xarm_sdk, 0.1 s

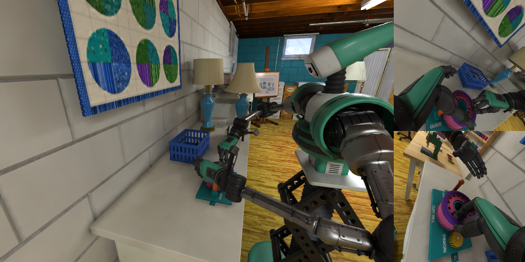R 390 5 93, 4 13 -99, 49 86 13, 8, tips 15 35 125, 23 58 126, 6 58 125, -11 43 56, -22 42 51. L 422 169 191, -3 -96 -26, -100 4 -2, 96, tips 15 23 117, 21 -115 118, 4 -116 120, -12 -116 117, -28 -110 98. Base. Camera 303 800 548, 28 -90 -34, -96 -29 -1
right.set_servo_cartesian([390.1, 5.5, 92.8, 172.3, -1.4, 150.4])
right.set_gripper_position(71)
right.move_thumb(14.6, 35.1, 124.7)
right.move_index(22.5, 57.8, 125.5)
right.move_middle(6.0, 58.3, 124.7)
right.move_ring(-10.5, 43.4, 55.7)
right.move_little(-22.0, 41.7, 51.0)
left.set_servo_cartesian([422.1, 168.9, 190.5, -176.5, -74.7, -95.4])
left.set_gripper_position(850)
left.move_thumb(14.9, 23.4, 116.9)
left.move_index(20.9, -115.2, 118.5)
left.move_middle(4.1, -115.8, 120.0)
left.move_ring(-12.4, -116.2, 116.6)
left.move_little(-28.2, -110.4, 97.7)
base.move(0.0, 0.0, 0.0)

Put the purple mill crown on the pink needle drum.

right.set_servo_cartesian([389.9, 5.5, 91.5, 172.5, -1.5, 150.5])
right.set_gripper_position(115)
right.move_thumb(15.1, 31.6, 124.2)
right.move_index(22.0, 62.1, 125.5)
right.move_middle(6.1, 62.3, 124.7)
right.move_ring(-10.8, 43.7, 55.4)
right.move_little(-21.3, 40.8, 51.8)
left.set_servo_cartesian([422.2, 148.2, 177.2, -177.9, -59.5, -96.4])
left.move_thumb(14.9, 19.1, 118.8)
left.move_index(20.9, -111.7, 120.7)
left.move_middle(4.1, -111.7, 122.2)
left.move_ring(-12.5, -111.8, 118.5)
left.move_little(-28.3, -108.9, 98.8)
